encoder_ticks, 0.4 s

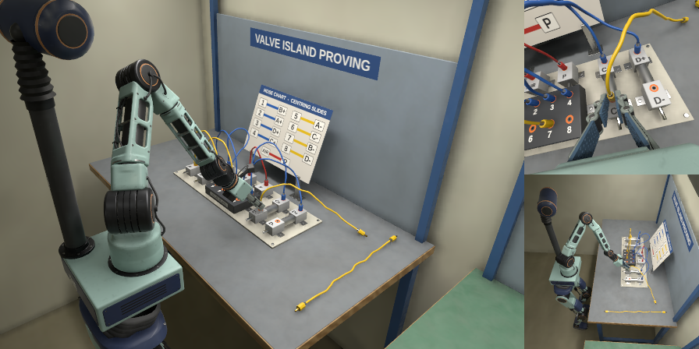R joints -59 43 -41 130 -13 -22 49, 545 137 77, 66 0 -75, -1 -100 -1, 16. Torso joints 421. Base. Camera -270 -838 899, 57 67 -48, 77 -64 2
1377,2541,1578,3528,1905,1795,2608,16,421,0,0,2048

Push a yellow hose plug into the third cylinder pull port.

1400,2560,1601,3516,1895,1792,2612,0,421,0,0,2048
